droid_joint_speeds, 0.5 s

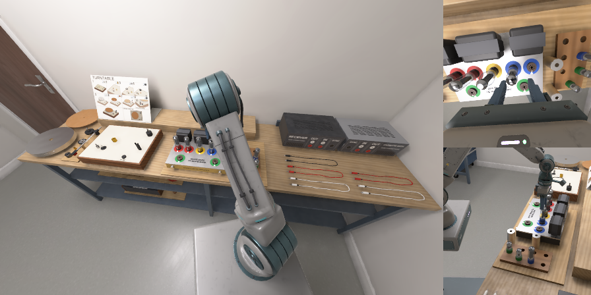R joints -29 35 -29 96 19 54 13, 587 82 196, 0 -1 -100, -33 -94 1, 46. Torso joints 550. Base. Head -10 48. Camera 1 137 759, 66 -12 -74, -17 -99 0

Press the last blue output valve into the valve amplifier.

[0.23, -0.13, -0.17, 0.24, 0.05, -0.08, 0.01, 0.58, -0.001, 0.000, 0.000, 0.000, 0.00, 0.00]
